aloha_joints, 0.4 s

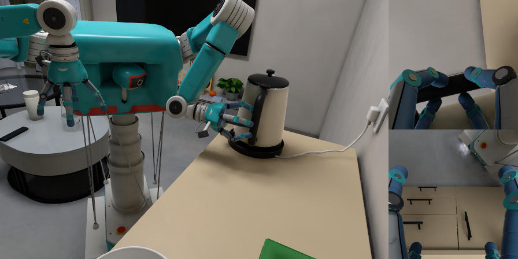R joints 97 54 -62 115 107 -98 -6, 388 -142 945, 0 0 -100, 0 100 0, 126, tips 0 -73 123, 72 0 123, 0 72 123, -72 0 123. L joints 122 31 -136 120 -124 111 13, 506 306 921, 66 75 -2, 38 -35 -86, 44, tips 0 27 122, 17 0 118, 0 -30 123, -18 0 119. Torso joints 305. Camera 1035 -55 1219, -83 31 -46, 31 95 7
[2.132, 0.549, -2.372, 2.090, -2.160, 1.942, 0.236, 0.35, 0.000, 0.027, 0.122, 0.017, 0.000, 0.118, 0.000, -0.030, 0.123, -0.018, 0.000, 0.119, 1.694, 0.945, -1.080, 2.014, 1.864, -1.719, -0.098, 1.00, 0.000, -0.073, 0.123, 0.072, 0.000, 0.123, 0.000, 0.072, 0.123, -0.072, 0.000, 0.123, 0.305]

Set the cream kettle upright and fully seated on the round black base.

[2.116, 0.555, -2.357, 2.086, -2.167, 1.953, 0.294, 0.59, 0.000, 0.046, 0.122, 0.047, 0.000, 0.123, 0.000, -0.046, 0.123, -0.046, 0.000, 0.122, 1.694, 0.945, -1.080, 2.014, 1.864, -1.718, -0.098, 1.00, 0.000, -0.073, 0.123, 0.072, 0.000, 0.123, 0.000, 0.072, 0.123, -0.072, 0.000, 0.123, 0.305]
